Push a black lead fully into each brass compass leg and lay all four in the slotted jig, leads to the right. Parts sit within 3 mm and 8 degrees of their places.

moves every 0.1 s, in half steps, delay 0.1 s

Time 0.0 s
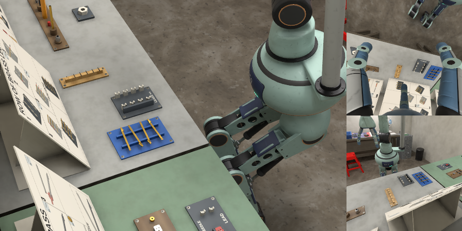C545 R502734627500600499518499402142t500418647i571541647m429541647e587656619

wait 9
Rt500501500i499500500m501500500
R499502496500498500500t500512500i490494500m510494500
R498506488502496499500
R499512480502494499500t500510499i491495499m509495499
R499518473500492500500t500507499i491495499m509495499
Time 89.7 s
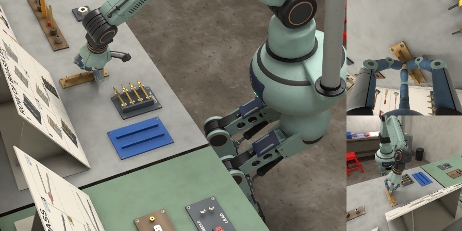C545 R448796595484593534441519421010t500487633i511506633m489507632e526692600

R500500500
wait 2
R500504500
R499508498
R497510500
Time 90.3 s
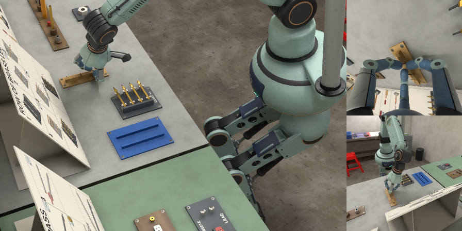C545 R448797595484593534441519421010t500487633i511506633m489507632e526692600

R497508500
R500506500
hold
hold
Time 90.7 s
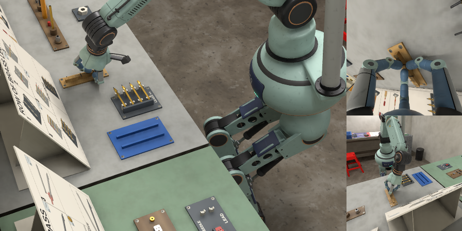C545 R448799595484593534441519421010t500487633i511506633m489507632e525693600

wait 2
R498500501
R498500504
R499500506
R499500506
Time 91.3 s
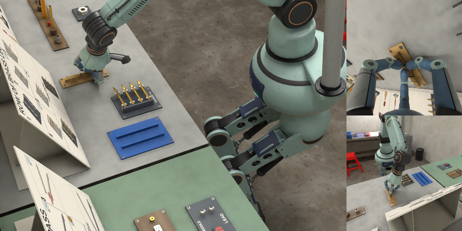C545 R447799595484593534441519421010t500487633i511506633m489507632e525694600

R497500505
hold
R498500504
R498500504
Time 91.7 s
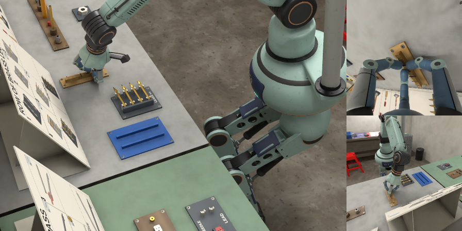C545 R447799596484593534441519421010t500487633i511506633m489507632e525694600

hold
hold
hold
hold
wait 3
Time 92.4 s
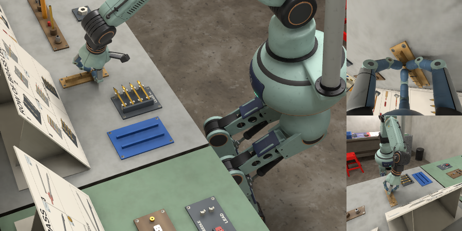C545 R447799596484593534441519421010t500487633i512506633m489507632e525694600

R502500499
R503498495
R503490495497502500500
R502484496494506499500
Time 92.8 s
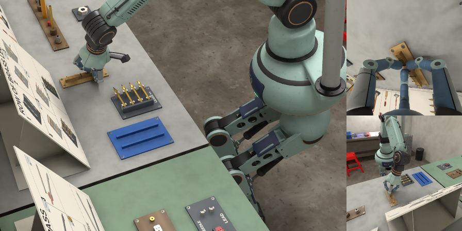C545 R447798596484593534441519421010t500487633i512506633m489507632e525693600

R498484501484516500500
R497488505474530500500
R496494508469540497500
R496498511464546493500
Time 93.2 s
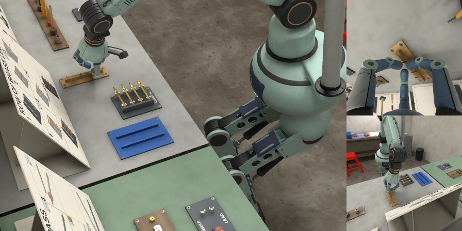C545 R447795596489597523429509430010t500487633i512506633m489507632e526691603

R496500511464550491500
R496500511466550487500
R495500509466550484500
R495502509468550482500
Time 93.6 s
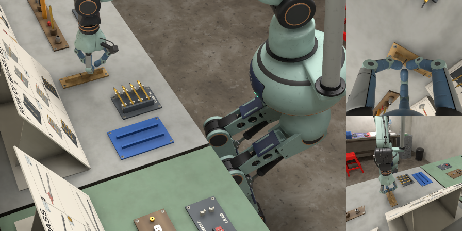C545 R447795597501600499408501460010t500487633i512506633m489507632e523693610

R496502511470550478500
R496502511471548477500
R495504509477540478500
R496508508482530481500
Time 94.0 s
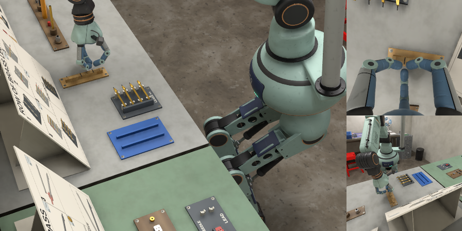C545 R446795598512596475401511495010t500487633i512506633m489507632e518699617

R498510504488518489500
R501508502495508494500
R502504499499502498500
hold
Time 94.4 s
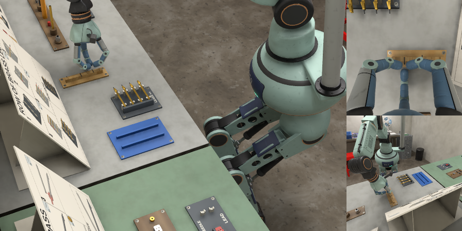C545 R446797599516593466402519505010t500487633i512506633m489507632e515704621

hold
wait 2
R500504500
R500508500
R500512500
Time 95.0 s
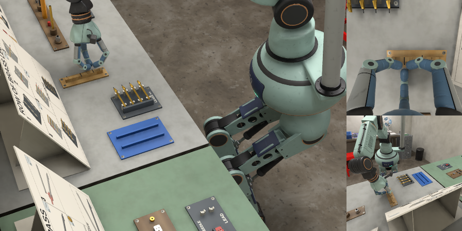C545 R446797599516593466402519505010t500487633i512506633m489507632e515704621

R499512498
R499508498
R500504500
hold
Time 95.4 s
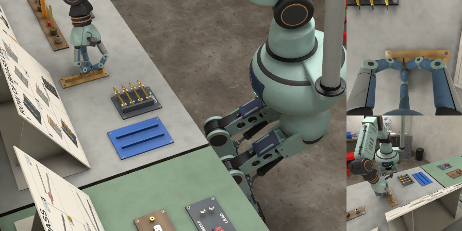C545 R446800599516593466402519505010t500487632i512506632m489507632e514705621

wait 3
Rt500499500
hold
hold
Rt500505500i496498500m504497500
hold
Ri496498500m504497500
Rt500504500i496498500m504497500
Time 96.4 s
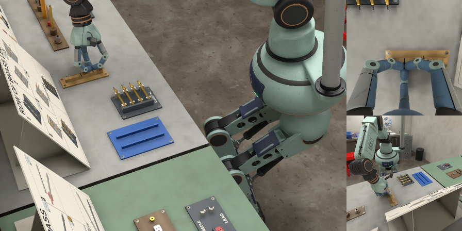C545 R446800599516593466402519505003t500491632i508505632m492505633e514705621

Rt500504500i496498500m504498500
Rt500501500i499500500m501499499
Rt500503498i496498497m505497496
Rt500504497i494497496m507496495
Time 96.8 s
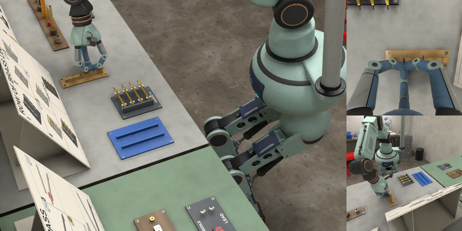C545 R446799599516593466402519505000t500492633i507504633m493504634e514705621

hold
hold
R500500500t500509494i488493491m512493490
R500498500t500514489i481489483m518489482
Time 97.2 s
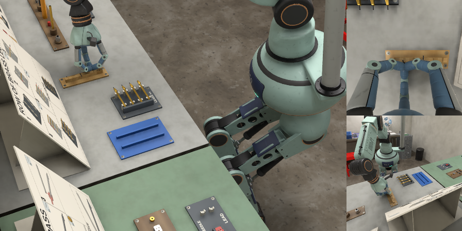C545 R446800599516593466402519505000t500493633i507504633m495504633e514705621

R500490500t500514489m518489482
R503484500t500511492i485492487m515491486
R514480499504500502500t500509494i488493491m512493490
R529480494508500504500t500506496i492495494m509494493
